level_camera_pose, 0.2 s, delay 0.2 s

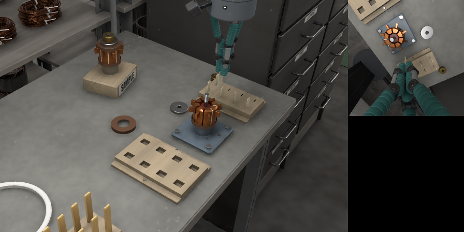R 134 537 853, 0 100 0, -92 0 38, 2. Camera 689, 3 62 78, 100 -4 0
R534634463500600500408500538002

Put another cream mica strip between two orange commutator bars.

R530636453499600500412499548000
